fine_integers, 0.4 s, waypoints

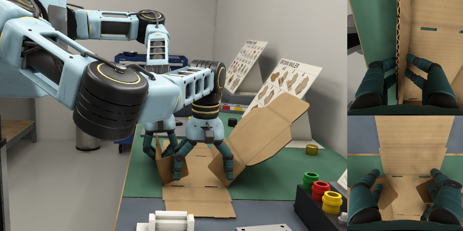R 459 -136 47, 3 7 -100, -100 4 -3, 102, tips 19 -59 131, 19 59 131, -19 59 131, -19 -59 131. L 373 31 18, 8 0 -100, 100 2 8, 0, tips 19 8 127, 19 -5 127, -19 -7 128, -19 5 127. Base. Camera 313 -927 357, 9 97 -22, 100 -8 4
45916,-13607,4731,-21290,22128,395,10196,1867,-5928,13110,1857,5888,13083,-1857,5916,13072,-1857,-5944,13136,37316,3057,1845,21616,22046,857,0,1869,759,12721,1857,-500,12691,-1857,-717,12803,-1857,507,12681,0,0,0

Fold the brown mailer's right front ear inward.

44723,-9644,3242,-21337,22598,775,10469,1868,-5923,13103,1857,5772,13077,-1857,5977,13156,-1857,-6109,13126,37115,2980,1210,21684,22038,745,0,1837,-1210,11550,1857,2413,10484,-1857,2392,10398,-1857,-2482,10394,1,-1,1
